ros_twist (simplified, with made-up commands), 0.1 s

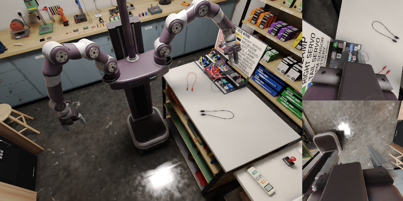R 238 -499 121, 0 0 -100, 0 -100 0, 94. L 269 631 234, 53 8 -84, 0 -100 -9, 25. Base. Camera 917 -177 978, -61 17 -78, 36 93 -8

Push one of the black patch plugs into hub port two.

right_twist: {linear: {x: 0.000, y: 0.000, z: 0.000}, angular: {x: 0.00, y: 0.00, z: 0.00}}
right_gripper: {position: 0.094}
left_twist: {linear: {x: 0.067, y: -0.188, z: -0.021}, angular: {x: 0.28, y: 0.10, z: -1.18}}
left_gripper: {position: 0.025}
cmd_vel: {linear: {x: 0.000, y: 0.000}, angular: {z: 0.00}}
